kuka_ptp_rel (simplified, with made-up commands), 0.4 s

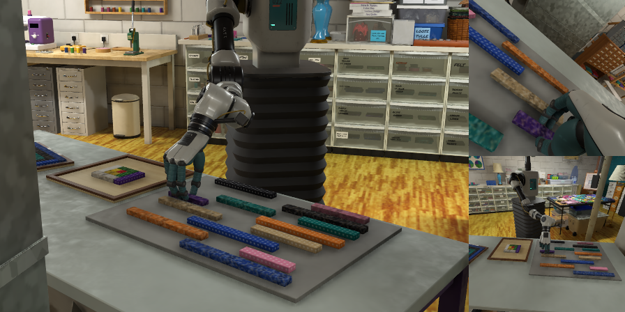R joints 41 3 50 -27 -65 52, 637 -334 868, 1 -1 -100, 68 -73 2, 18, tips 15 30 124, 24 63 126, 7 63 125, -10 40 65, -21 39 58. Torso joints 399. Base. Camera 1923 -396 1316, -95 13 -27, 13 99 0

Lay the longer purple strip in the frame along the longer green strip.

PTP_REL {A1 0.20, A2 0.00, A3 3.09, A4 0.65, A5 -2.93, A6 -1.62}
GRIP(3.2)
SET_thumb({thumb_x 0.0, thumb_y 1.1, thumb_z 0.0})
SET_index({index_x -0.2, index_y -1.1, index_z -0.1})
SET_middle({middle_x 0.0, middle_y -2.0, middle_z -0.1})
SET_ring({ring_x 0.1, ring_y -0.1, ring_z -2.4})
SET_little({little_x -0.3, little_y 0.1, little_z -1.4})
